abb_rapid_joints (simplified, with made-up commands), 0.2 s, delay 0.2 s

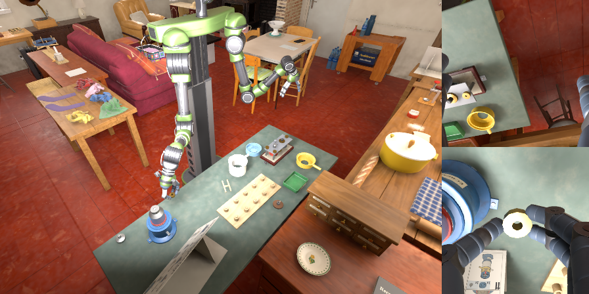R joints 45 11 101 -18 -76 -154, 415 -601 915, 0 0 -100, -31 95 0, 22, tips 0 -19 145, 12 19 147, -12 20 146. L joints 35 9 133 -23 -106 -158, 385 480 1067, 0 0 -100, 34 94 0, 126, tips 0 75 145, 12 -74 147, -12 -74 147. Torso joints 666. Base. Camera 1136 -902 1875, -56 51 -66, 69 72 -3
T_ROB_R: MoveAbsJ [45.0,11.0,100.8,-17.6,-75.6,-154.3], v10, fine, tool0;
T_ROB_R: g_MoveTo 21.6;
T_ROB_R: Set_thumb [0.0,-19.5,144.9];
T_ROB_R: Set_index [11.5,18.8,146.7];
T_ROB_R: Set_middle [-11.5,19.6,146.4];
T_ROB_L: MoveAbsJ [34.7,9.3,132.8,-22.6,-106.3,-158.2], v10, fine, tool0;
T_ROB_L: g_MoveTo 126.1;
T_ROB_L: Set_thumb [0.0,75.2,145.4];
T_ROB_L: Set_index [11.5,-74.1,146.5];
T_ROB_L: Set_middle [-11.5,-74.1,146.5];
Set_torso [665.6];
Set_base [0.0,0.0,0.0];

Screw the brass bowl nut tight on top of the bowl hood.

T_ROB_R: MoveAbsJ [49.4,25.4,94.2,-11.1,-80.9,-165.1], v300, fine, tool0;
T_ROB_R: g_MoveTo 6.6;
T_ROB_R: Set_thumb [0.0,-14.7,143.7];
T_ROB_R: Set_index [11.5,14.8,145.8];
T_ROB_R: Set_middle [-11.5,15.9,145.3];
Set_base [0.0,0.1,0.0];
